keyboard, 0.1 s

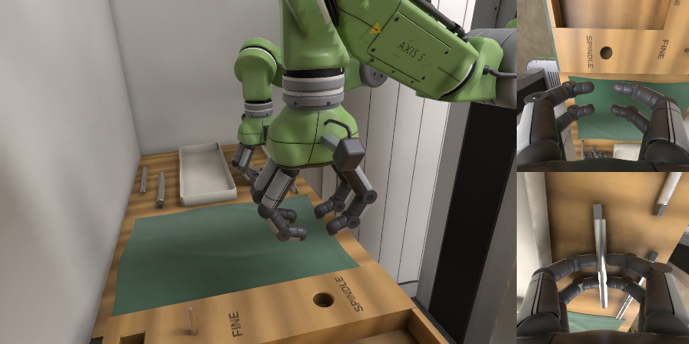R -7 317 686, 0 100 0, 91 0 41, 8, tips 18 -13 130, 18 11 130, -18 11 130, -18 -12 130. L 51 222 334, 0 100 1, -98 0 -22, 22, tips 18 19 131, 18 -19 130, -18 -19 130, -18 19 130. Base. Camera 314, -2 40 92, 100 5 0

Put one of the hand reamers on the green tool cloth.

R> d1 r7 s1 l1 x8
